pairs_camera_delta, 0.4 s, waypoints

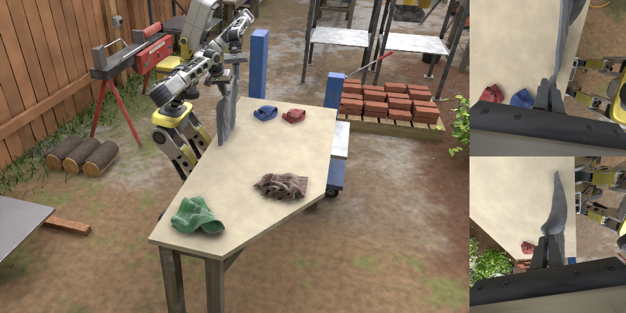R -48 -301 1785, 25 61 75, -94 -4 35, 5. L 11 -409 1955, 6 98 21, -95 0 30, 3. Base. Camera 1803, 1 -83 -56

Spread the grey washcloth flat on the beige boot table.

R: position x=+25 y=+35 z=+14 rotation rx=+0.1 ry=-0.1 rz=+0.1 grip=-1 | L: position x=+25 y=+34 z=+14 rotation rx=+0.2 ry=-0.3 rz=+0.3 grip=+1
